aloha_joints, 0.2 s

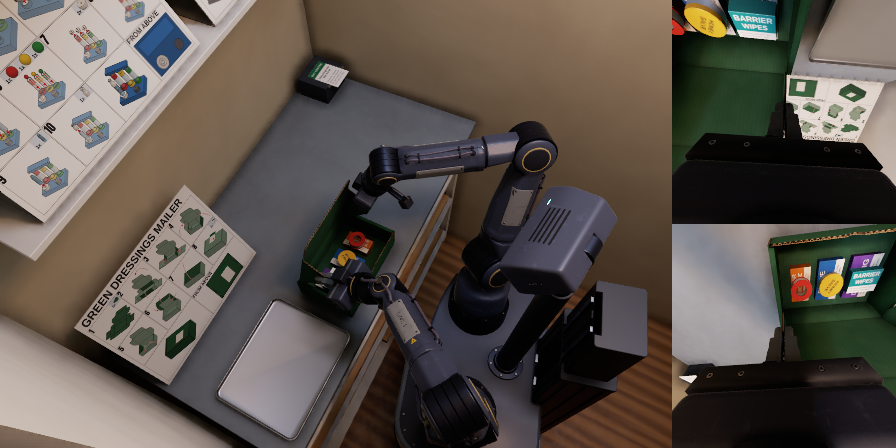R joints -34 -5 -18 103 -31 73 35, 400 -256 177, 30 -8 -95, 27 96 0, 2. L joints -55 16 -7 116 -83 36 91, 453 -38 160, 81 -22 -54, 26 97 0, 2. Torso joints 339. Base. Camera 180 425 1364, 20 -45 -87, -96 -25 -9
[-0.957, 0.278, -0.115, 2.033, -1.441, 0.621, 1.580, 0.02, -0.596, -0.085, -0.321, 1.791, -0.541, 1.275, 0.610, 0.02, 0.339, 0.000, 0.000, 0.000]

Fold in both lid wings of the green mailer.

[-1.022, 0.313, -0.138, 2.124, -1.712, 0.705, 1.949, 0.00, -0.629, -0.167, -0.282, 1.925, -0.653, 1.184, 0.794, 0.00, 0.339, 0.000, 0.000, 0.000]
